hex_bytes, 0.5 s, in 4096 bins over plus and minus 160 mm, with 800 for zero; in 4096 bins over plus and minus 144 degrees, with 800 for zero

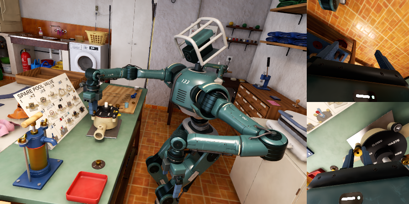R -278 481 932, 1 100 0, 31 0 95, 25. L 141 584 572, 0 100 0, 27 0 -96, 110. Base. Camera 1437, 5 38 92, 99 -12 0

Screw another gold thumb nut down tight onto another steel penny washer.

7F580F8038007FCB7DE12800800800800800800000800800800
